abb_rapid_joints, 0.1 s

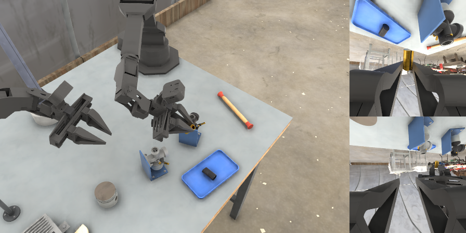R joints 74 19 99 -89 48 112, 356 3 182, 88 35 -32, -37 93 0, 28. L joints 52 29 80 -55 81 101, 479 195 142, 61 52 -59, -59 80 9, 15. Camera 777 -199 748, -44 49 -75, 75 66 -1
T_ROB_R: MoveAbsJ [73.8,19.2,99.3,-89.4,48.2,111.8], vmax, fine, tool0;
T_ROB_R: g_MoveTo 27.8;
T_ROB_L: MoveAbsJ [52.4,29.2,80.0,-54.7,81.1,100.6], vmax, fine, tool0;
T_ROB_L: g_MoveTo 14.8;

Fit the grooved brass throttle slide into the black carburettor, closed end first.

T_ROB_L: MoveAbsJ [54.3,28.3,85.9,-60.9,83.8,107.9], vmax, fine, tool0;
T_ROB_L: g_MoveTo 4.8;
